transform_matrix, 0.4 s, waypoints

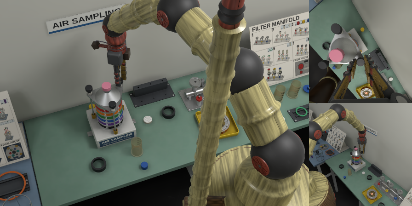R 604 434 255, 0 0 -100, 98 -20 0, 26. Base. Camera -508 321 1500, 62 -1 -78, -2 -100 1
matrix: 0.203 0.979 0.004 0.604 0.979 -0.203 0.001 0.434 0.002 0.004 -1.000 0.255; gripper: 0.026
base: 0.000 0.000 0.000

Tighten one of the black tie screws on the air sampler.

matrix: 0.211 0.977 0.004 0.604 0.977 -0.211 0.001 0.434 0.002 0.004 -1.000 0.255; gripper: 0.042
